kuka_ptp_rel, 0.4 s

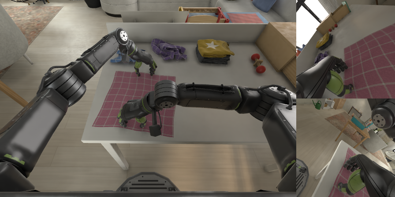R joints 66 26 -85 117 63 -57 7, 334 58 873, 0 1 -100, 13 99 1, 50, tips 15 14 124, 22 80 126, 4 79 126, -13 80 121, -28 82 109. L joints 71 6 -61 37 89 -69 -60, 620 14 872, 0 0 -100, -17 99 0, 50, tips 15 -15 124, 21 -79 126, 4 -79 125, -13 -80 122, -28 -82 109. Torso joints 416. Base. Head 0 54. Camera 97 0 1375, 59 0 -81, 0 -100 0

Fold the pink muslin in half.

R: PTP_REL {A1 -0.64, A2 -0.11, A3 -0.37, A4 -0.49, A5 -0.66, A6 0.48, A7 -0.28}
R: GRIP(50.3)
L: PTP_REL {A1 -0.40, A2 -0.32, A3 0.12, A4 -0.82, A5 -0.08, A6 0.37, A7 -0.78}
